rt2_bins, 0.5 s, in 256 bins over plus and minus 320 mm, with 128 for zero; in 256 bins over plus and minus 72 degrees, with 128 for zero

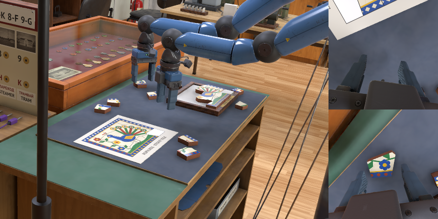R 587 -481 46, 0 1 -100, -95 -32 0, 66. L 565 -143 76, 0 0 -100, 33 -94 0, 61. Base. Camera 966 1403 687, -23 -90 -37, -97 21 10

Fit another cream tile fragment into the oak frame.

0 128 127 123 128 128 128 76 128 128 128 128 128 128 90 128 128 128
